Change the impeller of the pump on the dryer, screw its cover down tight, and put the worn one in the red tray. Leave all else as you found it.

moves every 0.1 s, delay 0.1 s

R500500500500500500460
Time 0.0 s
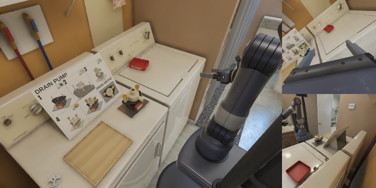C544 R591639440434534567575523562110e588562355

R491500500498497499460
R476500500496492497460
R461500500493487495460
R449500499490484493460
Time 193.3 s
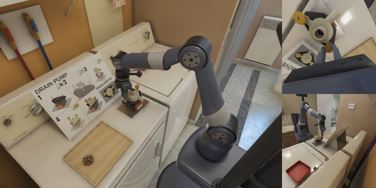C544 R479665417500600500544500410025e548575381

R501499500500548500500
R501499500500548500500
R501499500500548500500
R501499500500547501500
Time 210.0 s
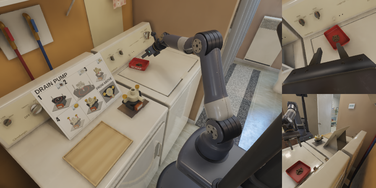C544 R508654509448572545565500576050e569581410

hold
hold
hold
hold
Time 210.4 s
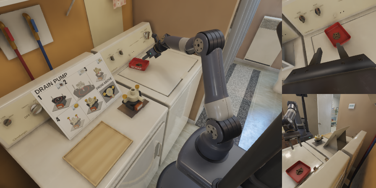C544 R509656507447573544564500577050e570580409

hold
hold
hold
hold
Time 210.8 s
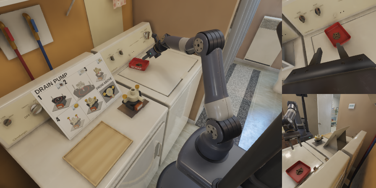C544 R509656507447573544564500577050e570580409

hold
hold
hold
hold
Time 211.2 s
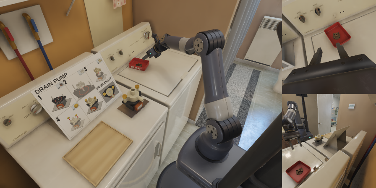C544 R509656507447573544564500577050e570580409

done
